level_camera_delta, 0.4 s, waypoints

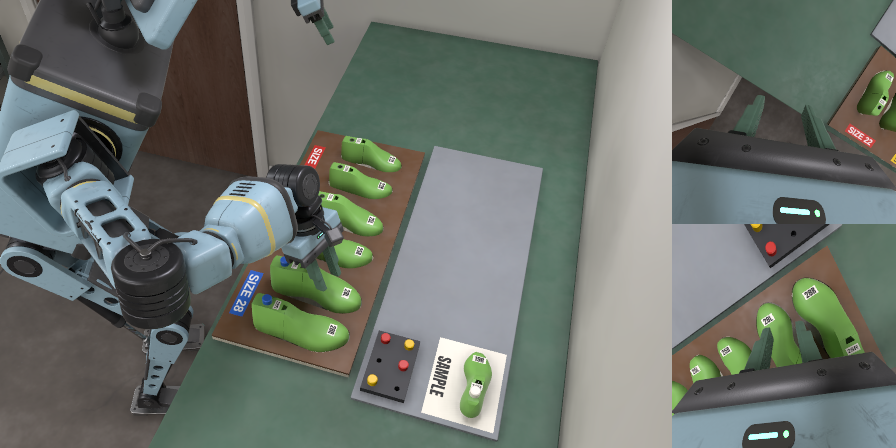R -17 995 761, 27 94 -21, -61 0 -79, 33. L -19 911 1445, 42 91 2, 4 0 -100, 53. Base. Camera 1099, 0 74 67, 100 0 0

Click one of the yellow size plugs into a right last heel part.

R633523415500465500500 L500500500 B500500500
